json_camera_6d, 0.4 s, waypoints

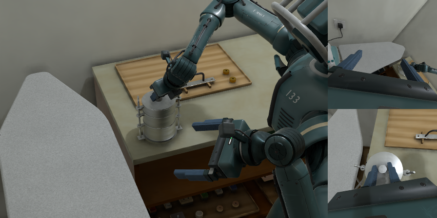R -17 -45 1780, -36 34 87, 78 -39 48, 29. L 55 84 1128, -80 7 59, 33 -77 54, 110. Base. Camera 1199, -2 -80 -60
{"right": {"position": [-0.017, -0.045, 1.780], "rotation": [-0.503, -0.855, 0.126, 0.783, -0.390, 0.484], "gripper": 0.029}, "left": {"position": [0.055, 0.084, 1.128], "rotation": [-0.496, -0.630, -0.597, 0.331, -0.773, 0.541], "gripper": 0.110}, "base": [0.000, 0.000, 0.000]}

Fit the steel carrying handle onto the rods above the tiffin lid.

{"right": {"position": [-0.017, -0.055, 1.774], "rotation": [-0.503, -0.855, 0.126, 0.784, -0.389, 0.484], "gripper": 0.034}, "left": {"position": [0.054, 0.084, 1.128], "rotation": [-0.496, -0.630, -0.597, 0.331, -0.773, 0.541], "gripper": 0.110}, "base": [0.000, 0.000, 0.000]}
